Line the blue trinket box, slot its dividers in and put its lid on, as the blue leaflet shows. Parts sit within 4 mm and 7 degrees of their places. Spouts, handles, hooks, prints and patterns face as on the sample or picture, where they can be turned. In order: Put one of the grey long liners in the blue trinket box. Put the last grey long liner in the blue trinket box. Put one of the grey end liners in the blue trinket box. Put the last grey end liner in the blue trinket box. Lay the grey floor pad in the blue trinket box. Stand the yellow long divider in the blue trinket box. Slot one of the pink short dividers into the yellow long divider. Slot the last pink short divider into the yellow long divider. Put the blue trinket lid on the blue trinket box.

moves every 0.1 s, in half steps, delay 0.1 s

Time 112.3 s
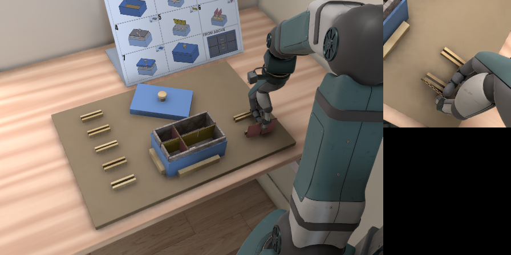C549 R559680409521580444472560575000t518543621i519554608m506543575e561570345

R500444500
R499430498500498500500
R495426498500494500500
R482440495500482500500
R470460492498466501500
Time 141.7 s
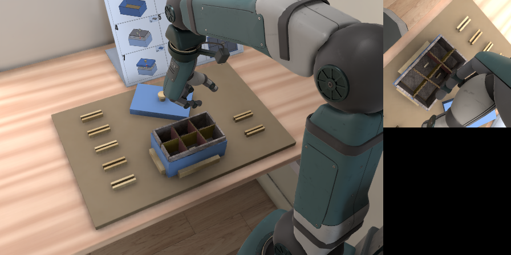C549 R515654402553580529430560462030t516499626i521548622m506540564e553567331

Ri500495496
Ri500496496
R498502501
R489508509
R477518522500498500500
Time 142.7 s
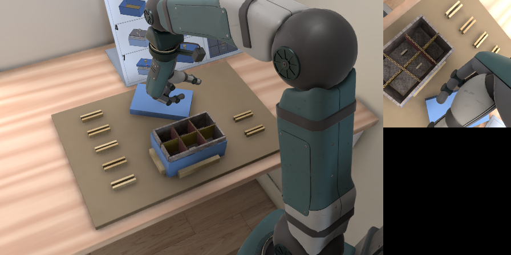C549 R501666416552580530432560459034t515491624i520542616m506540564e539575350

R439552559501494502500
R453540546501494502500
R469526529
R486510513
R495502504
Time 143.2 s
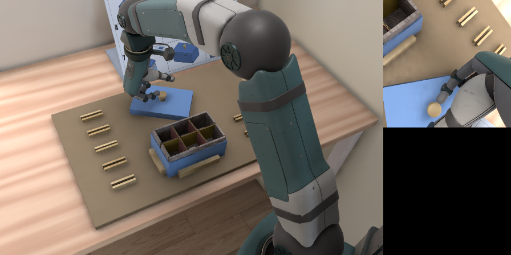C549 R489677428551580532433560456034t515491624i520542616m506540564e529584361

hold
hold
R502508499t500501500
R501520502
R501530502
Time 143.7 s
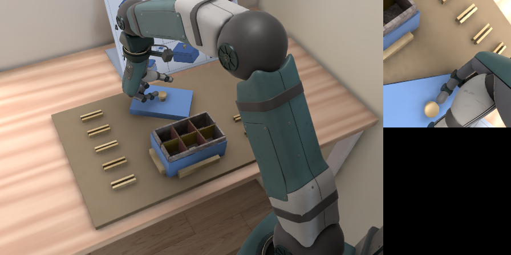C549 R489679428550580533433560456034t515492624i520542616m506540564e529585362

R501532502
R501526502t500501501
R502518504
R503510503t500499500
R503504503
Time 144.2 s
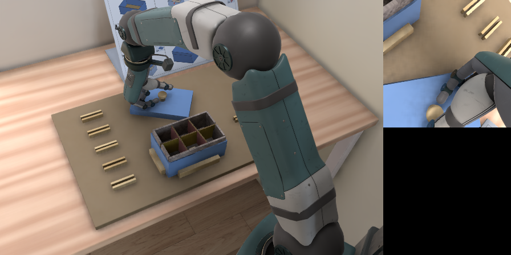C549 R489685429550580533433560456033t515493625i520542616m506540564e528587364

hold
R501500502
hold
R500500500500500500500
Rt499499500
Rt497500500
Rt497509502
Rt496509502
Rt497509502
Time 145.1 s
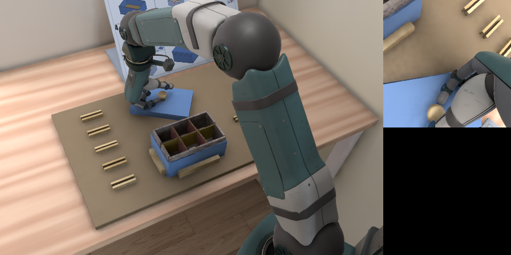C549 R489685429550580533433560456030t512495625i520541616m506540564e528587364

Rt498509501i500499500
Rt499509501
Rt500509501
Rt500508501i500501500
Rt500508501i500501500
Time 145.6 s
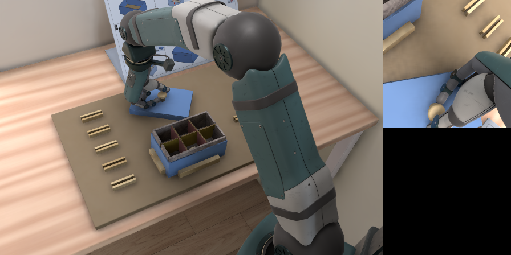C549 R490685429550580533433560456019t510507627i520541616m506540564e528587364

hold
Rt501506500
hold
Rt502506500
R500500500i500499500
R500496500t502505501
R500488500t502504501
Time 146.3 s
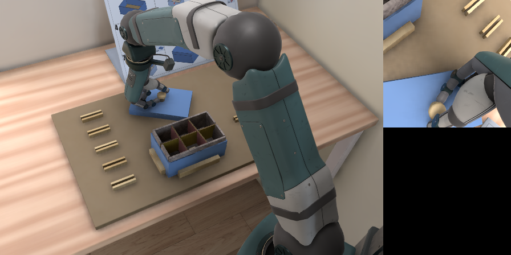C549 R490685429550580533433560456017t510509627i520542617m506540564e528587364

R499474498i500498498
R500452500i500497498
R500434500
R503424492500496500500t500504500i499497498
R507426481499492498500t499504500
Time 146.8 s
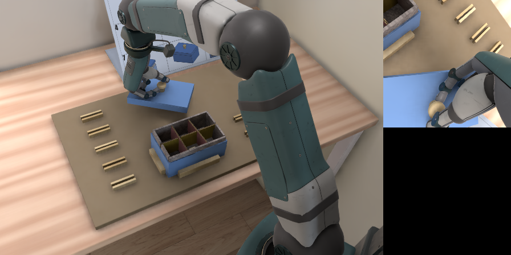C549 R490673429550580533433560456017t511509627i521542616m506540564e530584361

R512444455497480497500
R522466428494468496500
R531484404493458494500
R536496391491452495500
R536500391491452495500
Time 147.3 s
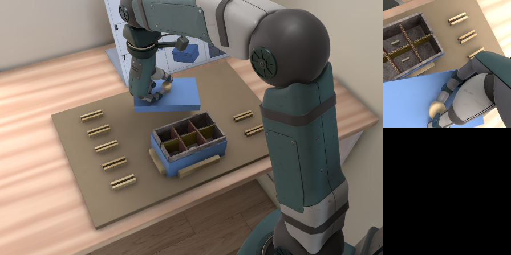C549 R496662408540580544453559434017t510509627i520542616m506540564e540572343

R535500398491454495500
R527500424492466497500
R518500452494478496500
R510502478497490497500
hold
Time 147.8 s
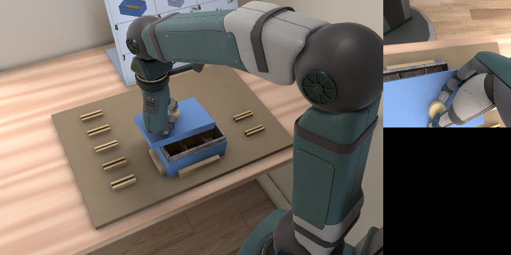C549 R501662391528582550475557421017t510509627i520542616m506540564e548568332

hold
hold
R507502501
R517502499
R526504499497500499500
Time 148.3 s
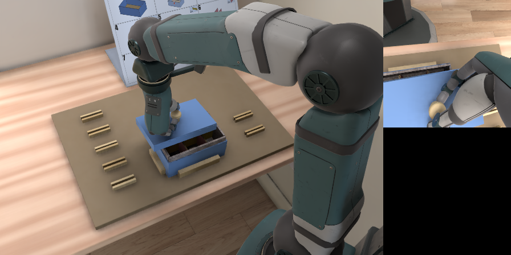C549 R503663390529582549475556421017t510509627i520542616m506540564e549568331

R533506500
R529508500
R522510499
R510512498
R504510498
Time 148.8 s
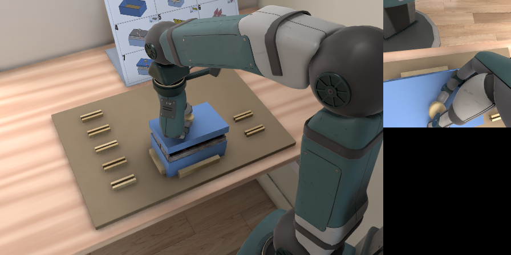C549 R509665390529583549475555421017t510509627i520542616m506540564e552567330

R501510497
R500508496
R500508496
R503510497503500503500
R503512497508500507500
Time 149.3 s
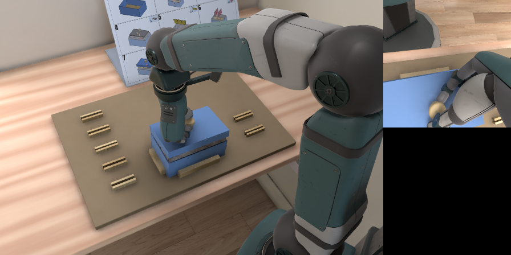C549 R510668389528582549475556421017t510509627i520542616m506540564e552567330

R503510497511500510500
R503508497510502508500
R501506497507502506500
R500504500503500503500
hold
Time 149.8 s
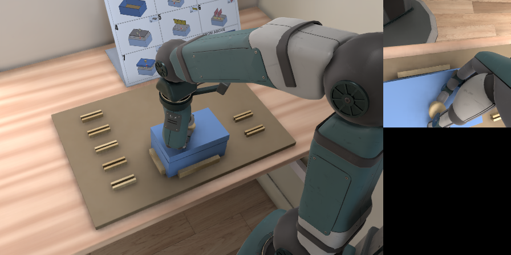C549 R510670389523580555470560425017t510509627i520542616m506540564e555567326

R500500500
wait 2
R500502500
R500506500
R499508498
R499508498
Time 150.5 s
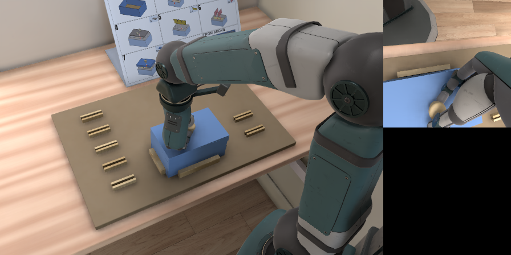C549 R510671389523580555470560426017t510509627i520542616m506540564e555567326

hold
Rt501505501i500500501
R501502502500500500500t502505501i500501501
hold
Rt503494499
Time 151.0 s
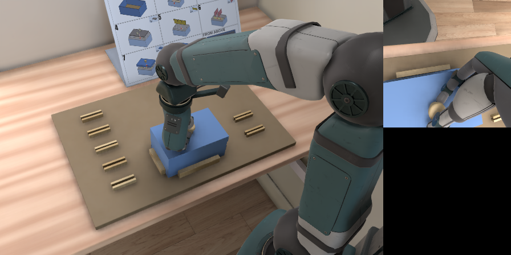C549 R510671389523580555470560426018t510508627i520542617m506540564e555567326

Rt503493499i500500499
Rt503491499
R500502500t503494499i500500499
Rt503498500i500500501
Rt504499500i500500501
Rt503501500
